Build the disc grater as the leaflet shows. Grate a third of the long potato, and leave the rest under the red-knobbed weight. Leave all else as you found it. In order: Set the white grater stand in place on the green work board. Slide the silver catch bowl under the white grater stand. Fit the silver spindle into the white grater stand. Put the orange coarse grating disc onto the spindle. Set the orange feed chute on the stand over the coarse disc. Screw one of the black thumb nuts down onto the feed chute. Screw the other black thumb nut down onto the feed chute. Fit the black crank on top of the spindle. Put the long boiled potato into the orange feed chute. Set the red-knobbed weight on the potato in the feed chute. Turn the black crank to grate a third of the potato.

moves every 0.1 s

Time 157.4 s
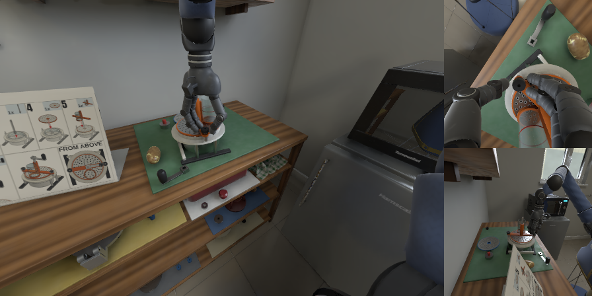C537 R484564357500600500406500533033t500471677i515527678m485527678e590456331

R500498500501455500500
R500497499501454500500e499493492
R500498500501454500500
R500499500500454500500e497493492
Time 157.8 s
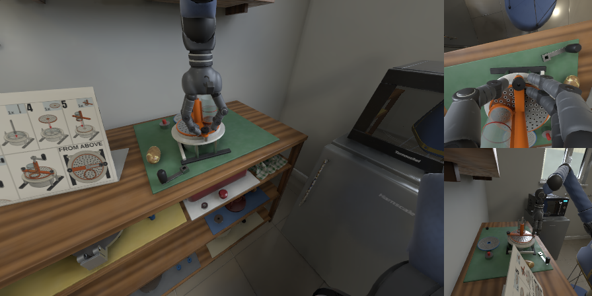C537 R484564358500600500407500463034t500471676i515528678m485528678e590453327

R499499500500453499500
R498498500501452500500e496492492
R499499500501452500500
R499499500501452500500e497493492
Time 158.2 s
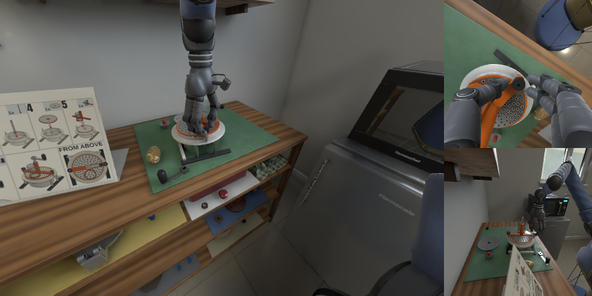C537 R484564358500600500456500410034t500471676i515528678m485528678e588449323

R498498500501453500500
R498498500501453500500e495493491
R498499500500452500500
R498499499500452500500e495492490
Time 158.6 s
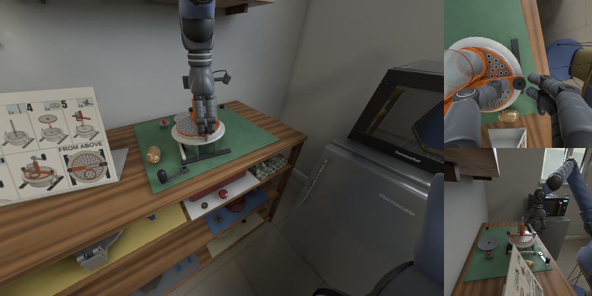C537 R484564359500600499528500404034t500471676i515528678m485528678e585446319

R498499499501452500500
R498499498501452500500
R498499498501453500500e494492490
R498499499501453500500
